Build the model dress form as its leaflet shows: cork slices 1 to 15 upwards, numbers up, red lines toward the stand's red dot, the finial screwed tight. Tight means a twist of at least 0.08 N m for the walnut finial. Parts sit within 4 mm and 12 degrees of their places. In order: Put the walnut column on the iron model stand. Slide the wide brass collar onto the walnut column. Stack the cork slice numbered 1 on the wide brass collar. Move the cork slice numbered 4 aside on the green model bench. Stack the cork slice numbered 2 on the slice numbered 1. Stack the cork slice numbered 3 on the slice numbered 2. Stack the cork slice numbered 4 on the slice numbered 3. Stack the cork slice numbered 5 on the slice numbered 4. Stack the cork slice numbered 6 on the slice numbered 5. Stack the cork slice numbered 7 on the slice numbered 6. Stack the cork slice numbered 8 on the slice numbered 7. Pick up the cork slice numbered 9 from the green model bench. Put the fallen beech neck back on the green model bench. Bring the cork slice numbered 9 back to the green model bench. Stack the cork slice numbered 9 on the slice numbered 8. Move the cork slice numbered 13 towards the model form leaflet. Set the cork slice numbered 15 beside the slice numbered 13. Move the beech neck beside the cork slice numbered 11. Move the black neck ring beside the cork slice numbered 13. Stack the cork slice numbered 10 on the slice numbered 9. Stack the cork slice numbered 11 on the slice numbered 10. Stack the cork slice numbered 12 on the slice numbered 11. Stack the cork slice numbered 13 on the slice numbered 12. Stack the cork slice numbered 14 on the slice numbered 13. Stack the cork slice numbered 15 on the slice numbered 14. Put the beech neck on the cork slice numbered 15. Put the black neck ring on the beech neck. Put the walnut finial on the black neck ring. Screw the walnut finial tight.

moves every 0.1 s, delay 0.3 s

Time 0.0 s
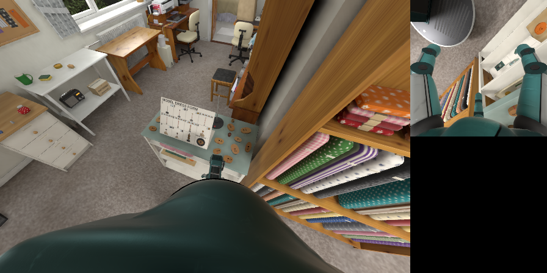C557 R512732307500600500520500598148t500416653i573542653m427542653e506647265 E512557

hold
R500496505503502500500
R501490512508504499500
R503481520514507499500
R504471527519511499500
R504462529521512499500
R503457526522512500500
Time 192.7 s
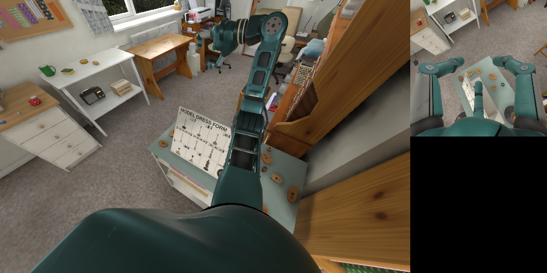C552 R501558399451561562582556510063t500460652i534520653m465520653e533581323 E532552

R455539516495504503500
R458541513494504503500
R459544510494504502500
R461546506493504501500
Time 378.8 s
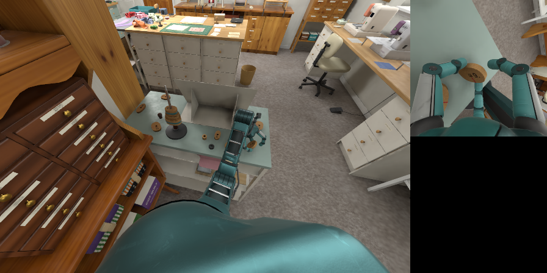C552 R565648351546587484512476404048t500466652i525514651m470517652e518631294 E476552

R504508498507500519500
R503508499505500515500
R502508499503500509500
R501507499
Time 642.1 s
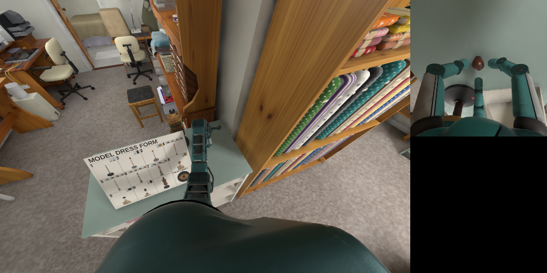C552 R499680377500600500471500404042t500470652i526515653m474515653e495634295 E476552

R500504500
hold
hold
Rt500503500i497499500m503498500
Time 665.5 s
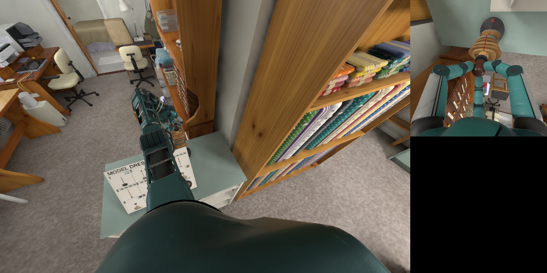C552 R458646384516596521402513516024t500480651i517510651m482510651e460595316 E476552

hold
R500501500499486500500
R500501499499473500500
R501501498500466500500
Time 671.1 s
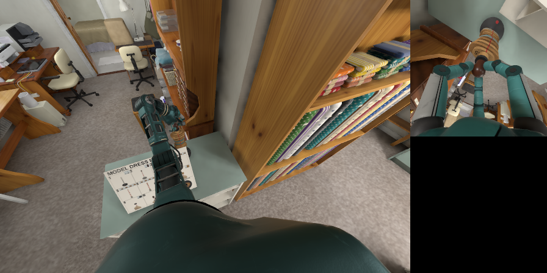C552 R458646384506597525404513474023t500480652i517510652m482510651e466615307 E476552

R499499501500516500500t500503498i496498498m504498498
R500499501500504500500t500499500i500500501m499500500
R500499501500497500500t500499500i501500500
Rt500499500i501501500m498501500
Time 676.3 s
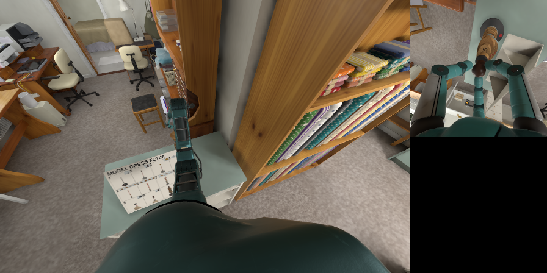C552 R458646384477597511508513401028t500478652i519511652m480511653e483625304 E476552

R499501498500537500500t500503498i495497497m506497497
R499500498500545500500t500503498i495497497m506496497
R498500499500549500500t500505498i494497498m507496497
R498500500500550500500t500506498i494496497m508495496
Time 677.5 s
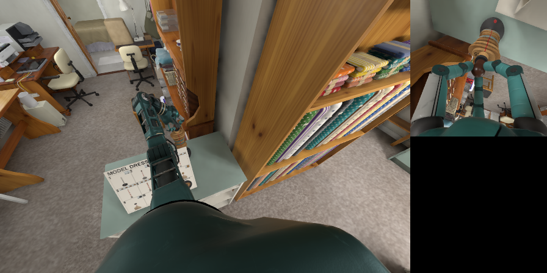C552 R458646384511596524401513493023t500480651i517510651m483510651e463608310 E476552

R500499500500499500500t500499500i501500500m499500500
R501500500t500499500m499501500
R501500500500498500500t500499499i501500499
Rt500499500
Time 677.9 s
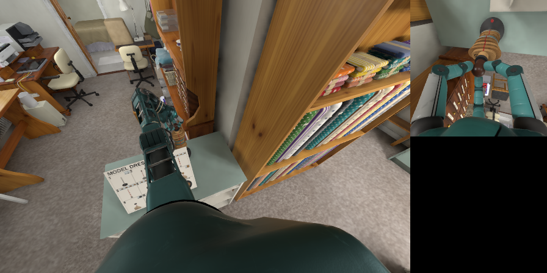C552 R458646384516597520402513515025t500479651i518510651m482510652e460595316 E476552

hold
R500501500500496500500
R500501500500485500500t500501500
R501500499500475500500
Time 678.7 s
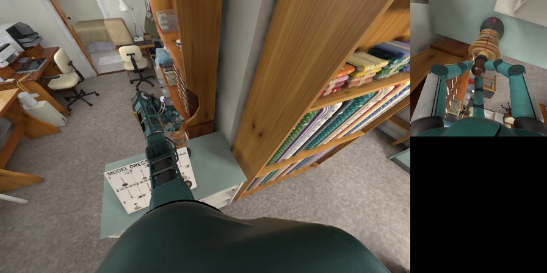C552 R458646384509597524402513487028t500478651i519511651m481511651e462606311 E476552

R503500500501450500500
R502500501501450500500
R502500501500450500500
R502500501500450500500
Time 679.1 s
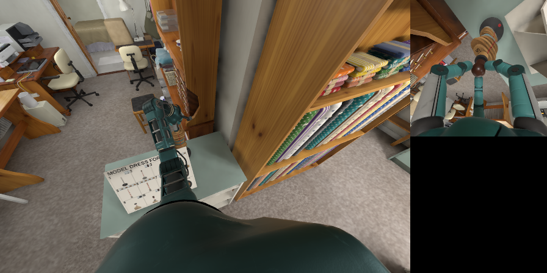C552 R458646384492597524433512427027t500478651i519511651m481511651e471622303 E476552

R501500502501460501500t500502501i503502502m502499501
Rt500501500i499500500m502499499
R500500500499497501500t500504499i494496498m507496497
R500500499499503500500t500505497i491495496m510495495
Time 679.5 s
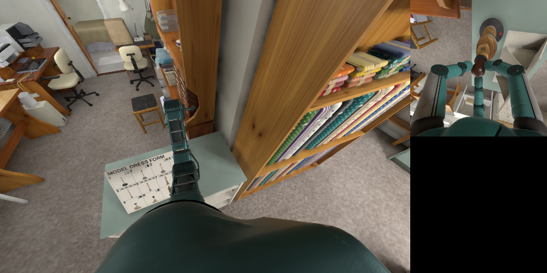C552 R458646384477597512504514401027t500478652i519511651m481511652e483625303 E476552

R500500499500511500500t500503498i494497498m507496497
R499500498500526500500
R499500498500540500500
R498500498500547500500t500504498i494497497
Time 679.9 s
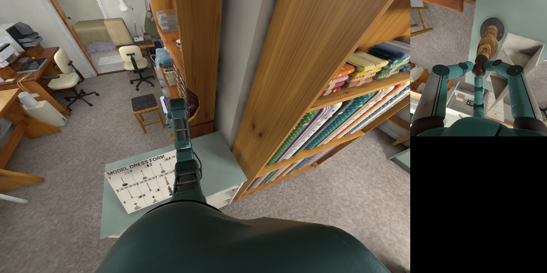C552 R458646384477597512504513401025t500480651i518510651m482510651e484625304 E476552

R498500499500549500500t500506498i493496497m509495496
R498500500500550500500i492495496m510494495
R498500500499550499500
R497500500499550499500
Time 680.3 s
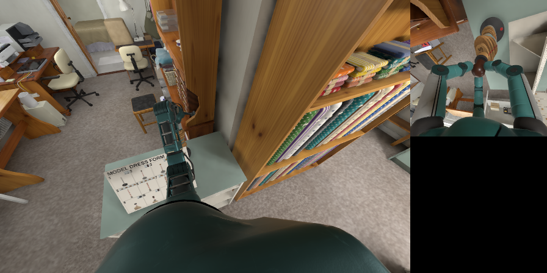C552 R458646384487596523448513415024t500479651i517510651m482510651e477626301 E476552

R498500501500546500500
R498500501500536500500
R499499501499528500500m509494496
R499500502499525500500
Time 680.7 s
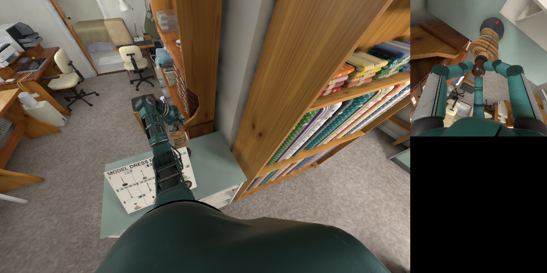C552 R458646384505597525405513472024t500480651i517510651m482510651e466615307 E476552

R499500501500519500500t500503499i496497498m505496498
R500499500500506500500t500501500i499500500m501500500
R500500501500492501500t500499500i501500500m499500500
R501500500500480501500t500498500i501501500m499501500
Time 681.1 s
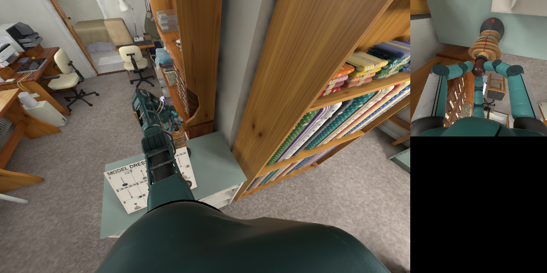C552 R458646384516597521402513513024t500480651i518510651m483510651e461598315 E476552

R501500499500472500500
R502500499500464500500
R502501499500457500500
R503501499501452500500
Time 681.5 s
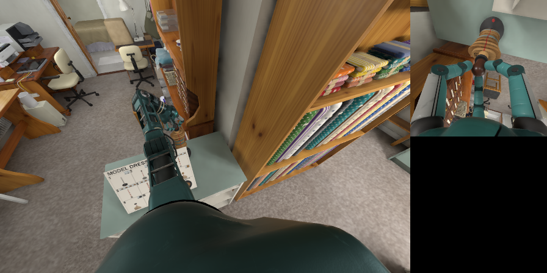C552 R458646384511597523401512497027t500477652i519511651m481511652e461602313 E476552

R503500500501450500500
R503499501500450500500m499501500
R502500501500450500500t500499500i501501500m498501500
R502500501501450500500
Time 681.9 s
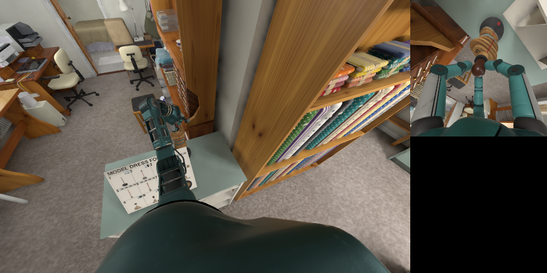C552 R458646384495597525423512438028t500477652i519511651m481511652e469619304 E476552

R502500501501450500500t500498501i502501501m499501501
R501500501500464501500t500503501i498499501m503498501
R500500501500485501500i498499501
R500500500500499501500t500504500i497498501
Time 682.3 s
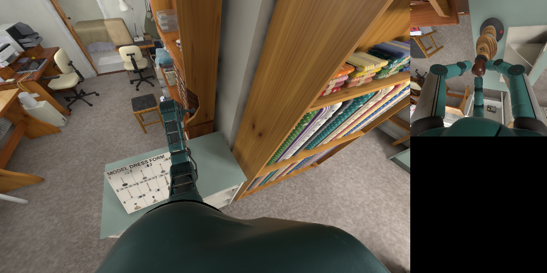C552 R458646384480597516485513402031t500476652i520512651m479512652e480626302 E476552

R499500499500504500500t500502499i497499499m504498498
R499500499500514500500t500504498i494496497m508495496
R499501499499529500500t500505497i493496496
R499500499499541500500t500506498i493496497m508495497
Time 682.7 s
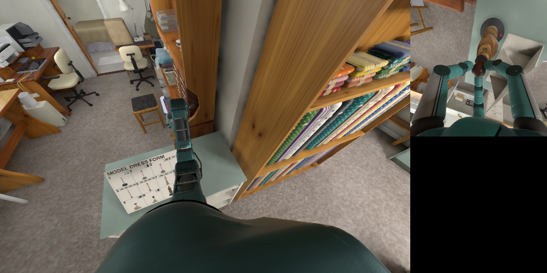C552 R458646384477596512506514401026t500479652i519511653m481511653e484625304 E476552

R498500499500548500500t500507498i492495497m510494496
R498500499500550500500t500508497i491495496m511493495
R498500499500550499500t500509496i489494495m512493494
R498500500500550499500i490494495
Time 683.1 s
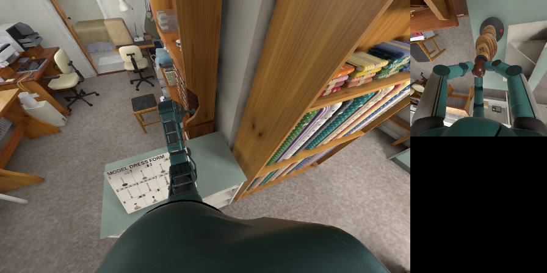C552 R458646384484597520461512409023t500480652i517510652m482510652e479626302 E476552

R497500501500550500500
R498500501500544500500m511493494
R499500501499534500500
R499500501499527500500
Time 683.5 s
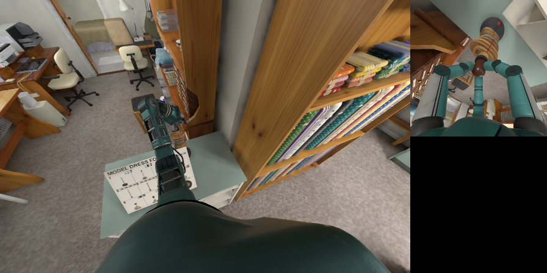C552 R458646384502596526410513459023t500481652i517510652m483510652e468619305 E476552

R499500502500525500500
R499500501500516500500t500504499i495497498m505497498
R500500501500504500500t500499500i499500500m500500501
R500499501500497500500i501500500m499501500
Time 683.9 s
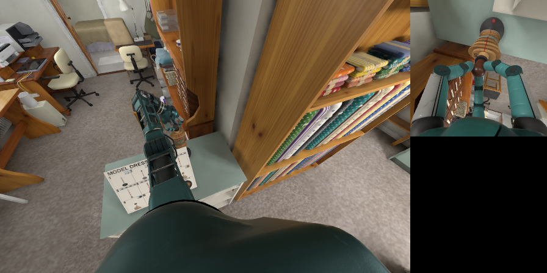C552 R458647384514597522401513506023t500481652i517510652m483510652e462603313 E476552

Rt500499500i501501500m499501500
Rt500498499i502501499m498501499
R500501500t500497500i502501500m497502500
Ri502501500m498501500
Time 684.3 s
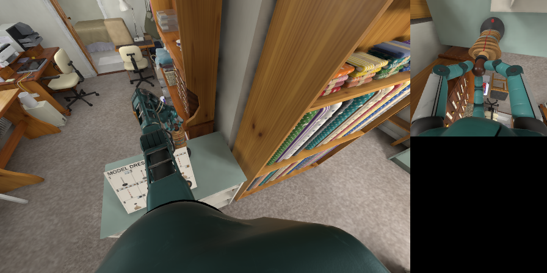C552 R458646384516596521402513513026t500479652i519511652m482511653e460596316 E476552

Rt500499500m498501500
R500500500500492501500t500499500
R501500500500480501500t500499500
R502500499500472500500i501501500
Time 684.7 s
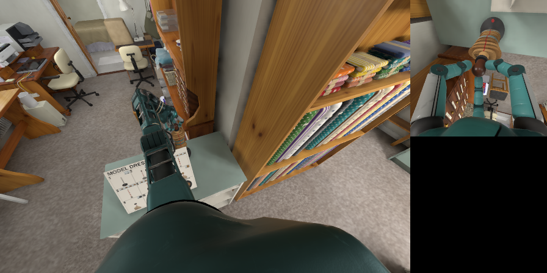C552 R458646384516596521402513513031t500476652i521512652m479512652e460597315 E476552

R502500498500463499500
R502500499500455499500t500499500m499500500
R503500499500451500500
R503499500500451500500
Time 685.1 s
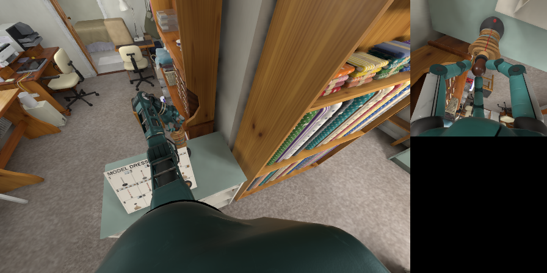C552 R458646384508597525402512482033t500475652i522513652m478512652e463608310 E476552

R503500500501451500500
R502500501501450500500
R502500501500450500500
R501500502500451501500t500501500i499500500m501499500
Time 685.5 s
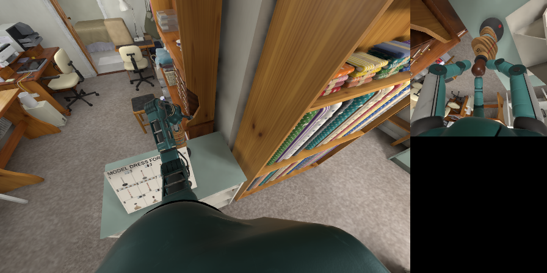C552 R458646384490597523438513422035t500474652i522513652m478513652e472623303 E476552

R501500502500468501500t500504500i497498500m504498500
hold
R499500499500500501500t500504500i497498500m504498500
R499500499500505501500t500499500i499500500m502499499
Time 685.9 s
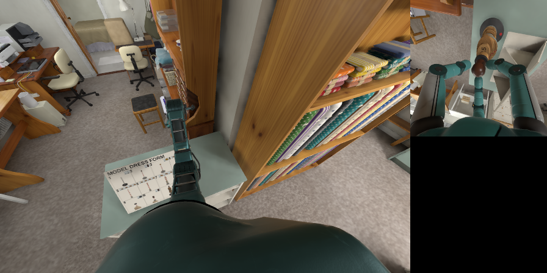C552 R458646384477597512503513401034t500475652i522513652m478513652e482625303 E476552

R499500499500517500500t500502499i496498498m505497497
R499500499499532500500t500504498i494497497m506496497
R499500499499543500500t500505498i494496497m507496497
R498500499500548500500t500505498i494497498m507496497
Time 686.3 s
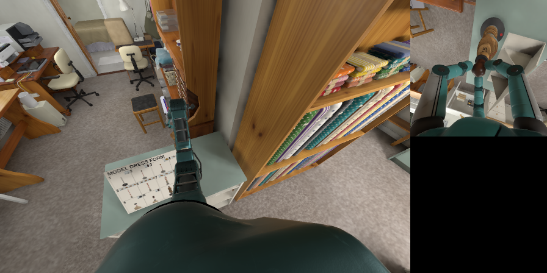C552 R458646384478597514496513401027t500478652i519511652m482511652e483626303 E476552

R498500499500550499500t500506498i493496497m509495496
R498500500500550499500t500507497i492495496m510494495
R498500501500550499500
R498500501500550500500
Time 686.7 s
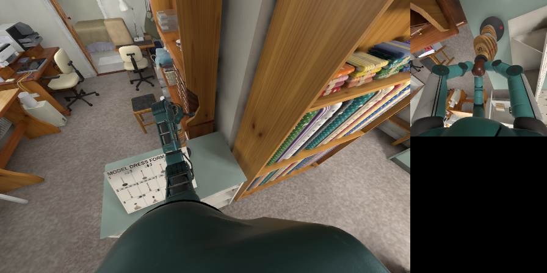C552 R458646384488596523442512419024t500479651i517510651m483510651e476625302 E476552

R499499501500542500500
R499499501499532500500
R499500501499526500500
R500500501500524500500t500506498i493496497m508495496
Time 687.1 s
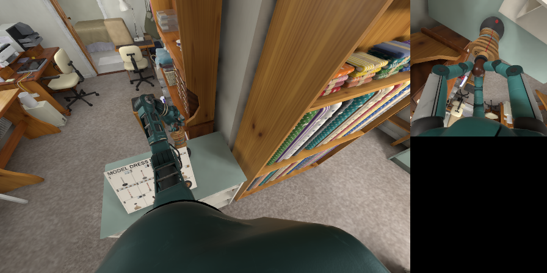C552 R458647384508596525402512484023t500480651i517510651m483510651e464610310 E476552

R500499501500514500500t500502499i497498499m503498499
R501499500500501500500t500499500i501500500m499500500
R501500500500487500500t500499500
R501500500500476500500t500498500i501501500m498501500
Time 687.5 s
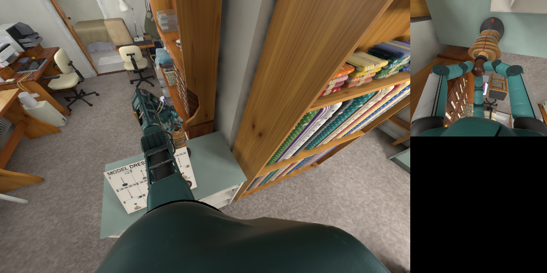C552 R458646384516597521402513515023t500479651i517510651m483510651e460597315 E476552

R502500499500469500500
R503500499500461500500
R503501499500454500500t500501500
R502501500501451500500
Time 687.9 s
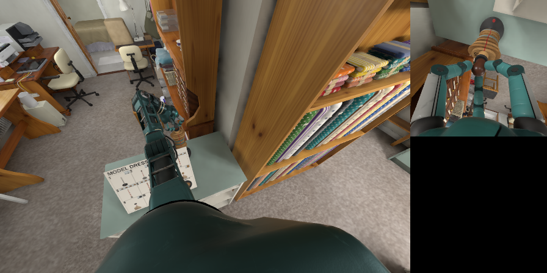C552 R458646384510597523401513492028t500477652i519511651m481511651e462604312 E476552

R502500500501451500500
R502500500500450500500
R502500501500450500500t500499500
R502500502501450500500m499501500
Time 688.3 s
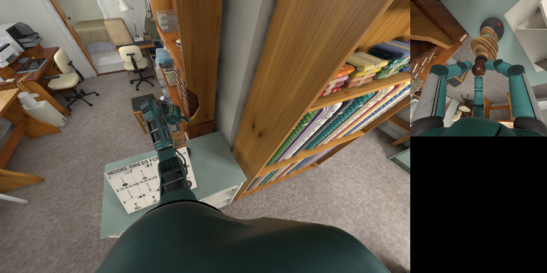C552 R458646384493597525428513432028t500478652i520511651m481511652e470621304 E476552

R502500502501454500500t500501501i500500501m501500501
R501500501500472501500t500503501i498499501m502499501
R500500500499492501500t500499500i501500500m499500500
R500501499499502501500t500502498i496498498m505497497
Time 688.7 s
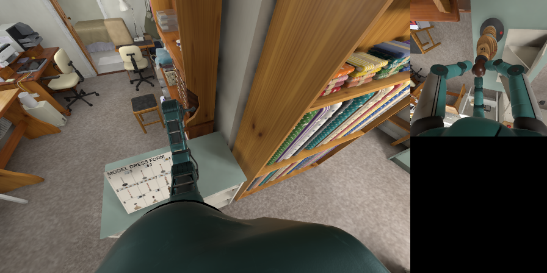C552 R458646384479597515492513401029t500477652i519511651m480511652e480626302 E476552

R499500499500506500500t500505497i492495496m509495495
R499500499500520500500t500508497i490494495m511494495
R499500499500535500500
R499500498500544500500i491495496
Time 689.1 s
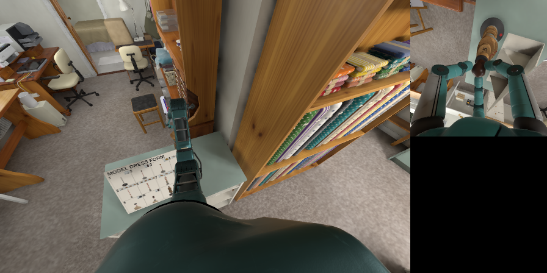C552 R458646384477597512505513401026t500479651i518511651m481511652e484625304 E476552

R498500499500549500500
R498500499500550500500m510494495
R497500500500550500500
R497500501499550500500
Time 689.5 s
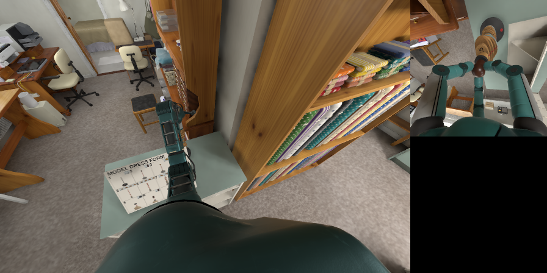C552 R458647384485596522455513412024t500480651i517510651m482510651e478626301 E476552

R498499501499549499500
R498499501499540499500
R499500501500530500500
R499500501500526500500
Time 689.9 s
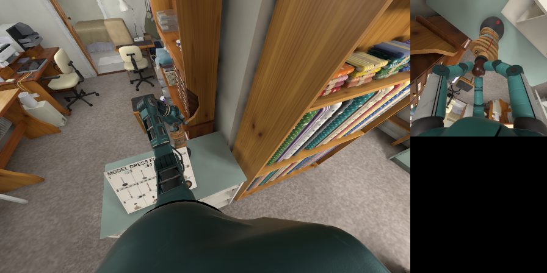C552 R458647384503597526407512465024t500480651i517510651m482510651e467617306 E476552

R499499501500523500500t500505498i493496497m507496497
Rt500502499i498499499m502499499
R500499501500500501500t500499500i501500500m499500500
Rt500499500i501501500m499501500
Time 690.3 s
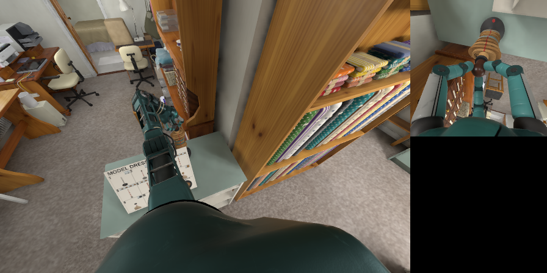C552 R458647384515596522401513510024t500480651i517510651m482510651e461601314 E476552

R501500500500498500500t500499500m499501500
hold
hold
R500501500500487501500
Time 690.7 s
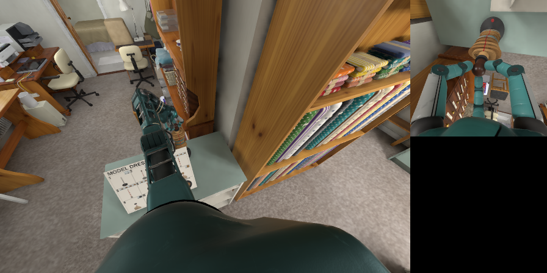C552 R458646384516596521402513514027t500478651i519511651m481511651e460596315 E476552

R500500500500475501500
R502500498500467500500
R502500499500460499500
R503501499500453499500
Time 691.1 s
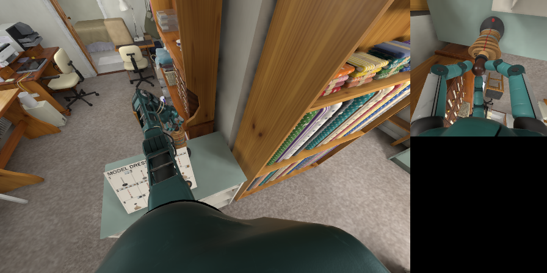C552 R458647384512597523401512501028t500477651i520511651m481511651e461600314 E476552

R503500500500450500500
R503500500500450500500
R502500501501450500500t500499500i501500500
R502500501501451500500
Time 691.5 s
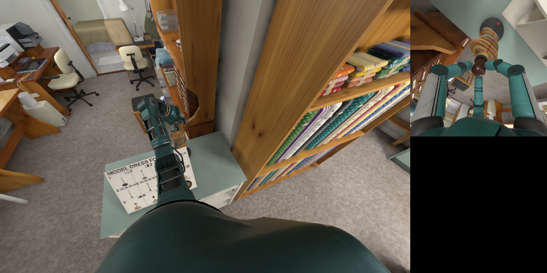C552 R458647384497597525419513443028t500478651i519511651m481511651e468618305 E476552

R502500501500450501500
R501500501500456501500t500502501i499499501m501499501
R501500502501476501500i498499501m502499501
R500500500500495501500t500503501
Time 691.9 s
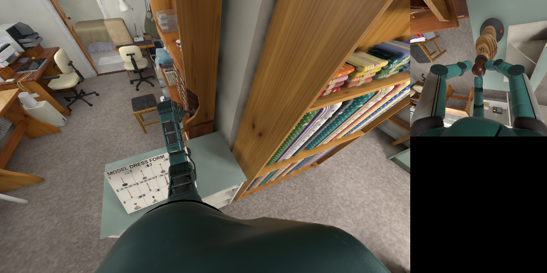C552 R458646384482597517478513403029t500477651i520511651m481511651e478626302 E476552

R499501499499503500500t500501499i498499499m502499499
R499501499499509500500t500503498i495497497m507496497
R499501499500523500500t500505497i493496496m508496496
R499500498500537500500t500506498i493496497m508495497
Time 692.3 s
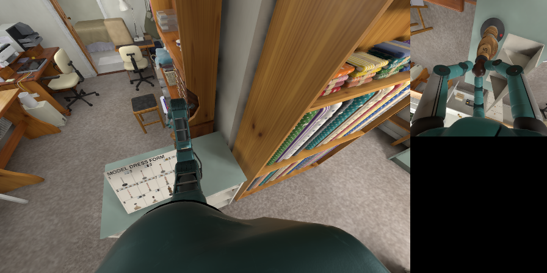C552 R458646384477597512506513401026t500479652i519511652m481511653e484625304 E476552

R499500498500545500500t500506498i492495497m509495496
R498500499500549500500t500507497i491495496m510494495
R497500499500550499500t500508497i490494496m511493495
R497500500499550499500
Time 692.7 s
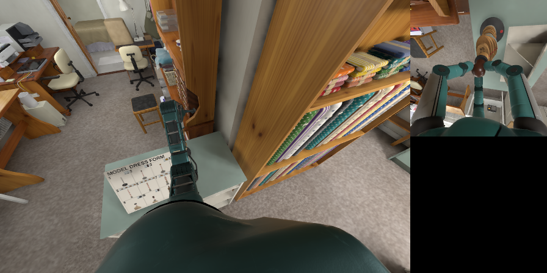C552 R458647384482596519468513406024t500480652i517510651m482510652e480626302 E476552

R497500500499551500500
R498500501500548500500i490494495
R498500501500538499500
R498500501499529499500
